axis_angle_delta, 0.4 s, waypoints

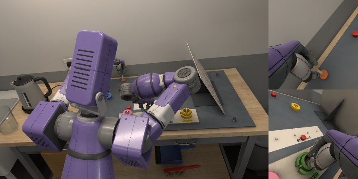R 417 -116 73, 0 1 -100, 76 -65 0, 8, tips 15 34 125, 24 56 126, 6 57 126, -10 41 61. L 761 161 83, 0 0 -100, -98 18 0, 17, tips 15 -31 125, 24 -63 125, 6 -63 125, -10 -40 66. Base. Camera -382 -394 855, 74 31 -59, 30 -95 -12

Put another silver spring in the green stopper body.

right position: 0.0 0.0 0.0; gripper: 1.4; thumb: 0.0 -0.3 0.0; index: 0.0 0.4 0.0; middle: 0.0 0.4 0.0; ring: 0.0 -0.1 0.1
left position: -0.1 -0.2 -2.2; rotation: -0.34 -0.93 0.17 0.1; gripper: 0.6; thumb: 0.0 -0.6 0.0; index: 0.0 0.5 0.0; middle: 0.0 0.5 0.0
base: 0.0 0.0 0.0
